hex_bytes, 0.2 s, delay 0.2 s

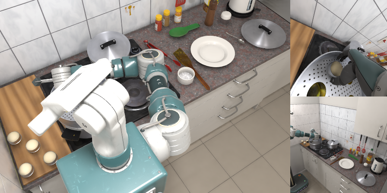R -329 925 694, 1 100 0, -16 0 99, 67, tips 15 5 125, 24 88 126, 6 87 125, -10 41 65, -22 40 58. Base. Camera 1084, 0 82 57, 100 1 0

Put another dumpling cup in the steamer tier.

83677F65C8008077AD4B68008008008008008007FF7F080D8018028108067F2815800800800
